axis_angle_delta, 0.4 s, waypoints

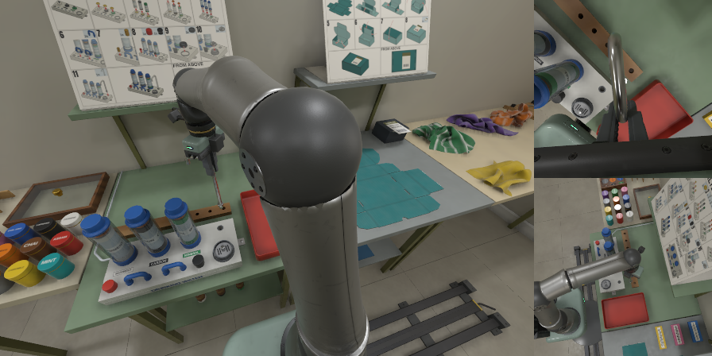R 477 157 220, -4 0 -100, 79 -61 -4, 11. Base. Camera 12 127 602, 70 -20 -69, -28 -96 0

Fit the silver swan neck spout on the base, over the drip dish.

position: -1.8 0.3 0.2; rotation: 0.03 -0.02 1.00 30.9; gripper: 0.0
base: 0.0 0.0 0.0
